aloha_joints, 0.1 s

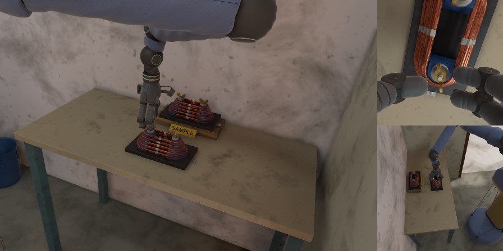R joints 71 78 -92 115 -73 -13 -47, 548 -542 111, 1 0 -100, -99 13 -1, 26, tips 0 -25 158, 15 23 160, -15 23 160. Torso joints 848. Base. Camera -435 -689 702, 86 0 -51, 5 -99 9
[1.235, 1.360, -1.598, 2.003, -1.271, -0.224, -0.826, 0.17, 0.000, -0.025, 0.158, 0.015, 0.023, 0.160, -0.015, 0.023, 0.160, 0.848, 0.000, 0.000, 0.000]

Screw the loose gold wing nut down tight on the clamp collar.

[1.221, 1.354, -1.602, 1.992, -1.253, -0.230, -0.921, 0.17, 0.000, -0.026, 0.158, 0.015, 0.024, 0.160, -0.015, 0.024, 0.160, 0.848, 0.000, 0.000, 0.000]
